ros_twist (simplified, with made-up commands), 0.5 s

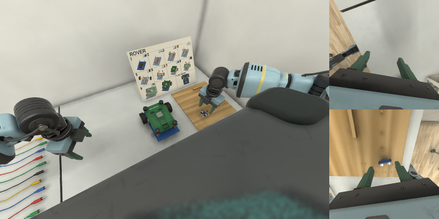R 399 -424 827, 0 -1 -100, -97 -25 0, 59. L 432 163 912, 1 0 -100, 88 -47 1, 78. Base. Camera 143 -34 1371, 52 -27 -81, -46 -89 0

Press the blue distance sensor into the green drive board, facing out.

right_twist: {linear: {x: -0.006, y: 0.002, z: -0.045}, angular: {x: 0.00, y: 0.00, z: -0.02}}
right_gripper: {position: 0.059}
left_twist: {linear: {x: 0.000, y: 0.000, z: 0.000}, angular: {x: 0.00, y: 0.00, z: 0.00}}
left_gripper: {position: 0.078}
cmd_vel: {linear: {x: 0.000, y: 0.000}, angular: {z: 0.000}}
